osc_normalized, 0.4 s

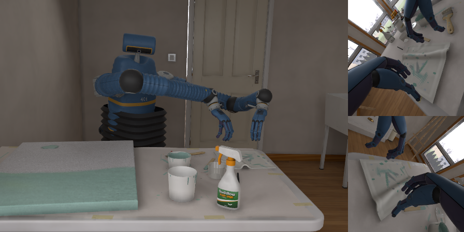R 728 32 101, 0 0 -100, 99 -17 0, 55, tips 15 6 144, 23 77 142, 6 77 142, -10 78 137. L 844 176 100, 0 0 -100, -35 94 0, 56, tips 15 -6 144, 23 -77 142, 6 -77 142, -10 -78 137. Camera 1716 -1379 567, -68 71 -21, 72 69 2

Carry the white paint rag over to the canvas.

[-0.002, -0.004, -0.117, 0.000, 0.000, 0.000, 0.05, 0.000, 0.000, 0.000, 0.000, 0.000, 0.000, 0.000, 0.000, 0.000, 0.000, 0.000, 0.000, 0.001, -0.005, -0.117, 0.000, 0.000, 0.000, 0.04, 0.000, 0.000, 0.000, 0.000, 0.000, 0.000, 0.000, 0.000, 0.000, 0.000, 0.000, 0.000]
